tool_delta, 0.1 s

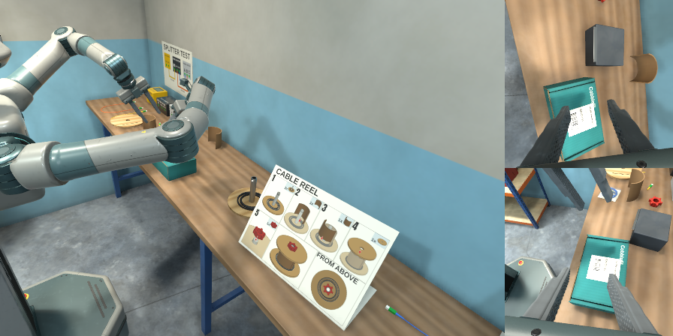R -285 516 1166, -51 78 35, 70 14 70, 60. L -419 515 1283, 37 88 29, 69 -47 55, 60. Base. Camera 755, 4 51 86, 100 -8 0

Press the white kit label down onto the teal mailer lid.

done
